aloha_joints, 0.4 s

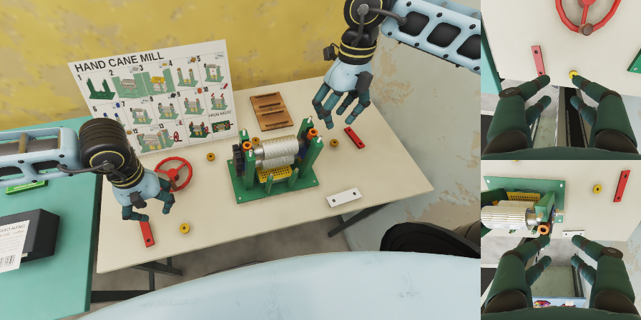R joints 89 68 -86 108 -82 102 -52, 402 -309 250, -22 0 -98, 5 -100 -1, 31, tips 19 -24 132, 19 24 131, -19 24 131, -19 -23 131. L joints 93 48 -113 126 -94 73 -4, 329 142 136, -12 -1 -99, 15 -99 -1, 31, tips 18 24 131, 19 -23 131, -19 -23 131, -19 23 131. Torso joints 766. Base. Camera 119 -16 649, 48 -12 -87, -23 -97 0
[1.620, 0.837, -1.969, 2.204, -1.640, 1.279, -0.071, 0.28, 0.018, 0.024, 0.131, 0.019, -0.023, 0.131, -0.019, -0.023, 0.131, -0.019, 0.023, 0.131, 1.548, 1.195, -1.509, 1.893, -1.425, 1.782, -0.909, 0.28, 0.019, -0.024, 0.132, 0.019, 0.024, 0.131, -0.019, 0.024, 0.131, -0.019, -0.023, 0.131, 0.766, 0.000, 0.000, 0.000]

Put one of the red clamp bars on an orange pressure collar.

[1.505, 1.007, -2.160, 2.237, -2.036, 1.102, -0.003, 0.27, 0.018, 0.024, 0.131, 0.019, -0.023, 0.131, -0.019, -0.024, 0.131, -0.019, 0.023, 0.131, 1.448, 1.318, -1.533, 1.640, -1.584, 1.583, -1.358, 0.28, 0.019, -0.024, 0.132, 0.019, 0.024, 0.131, -0.019, 0.024, 0.131, -0.019, -0.024, 0.131, 0.766, 0.000, 0.000, 0.000]
